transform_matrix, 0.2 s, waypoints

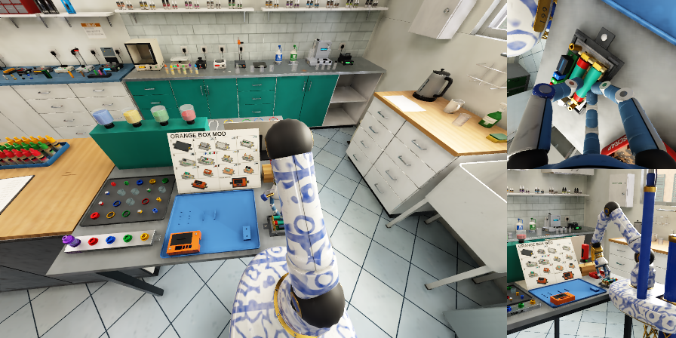R 373 -8 32, -47 0 -88, 88 1 -47, 9, tips 0 -22 147, 6 4 146, -6 4 146. Base. Camera 19 144 718, 68 -6 -73, -9 -100 0
matrix: -0.014 0.882 -0.471 0.373 1.000 0.014 -0.004 -0.008 0.002 -0.471 -0.882 0.032; gripper: 0.009; thumb: 0.000 -0.022 0.147; index: 0.006 0.004 0.146; middle: -0.006 0.004 0.146
base: 0.000 0.000 0.000

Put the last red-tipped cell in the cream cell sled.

matrix: -0.014 0.882 -0.471 0.373 1.000 0.013 -0.005 -0.008 0.002 -0.471 -0.882 0.034; gripper: 0.030; thumb: 0.000 -0.026 0.146; index: 0.022 0.012 0.146; middle: -0.022 0.012 0.146
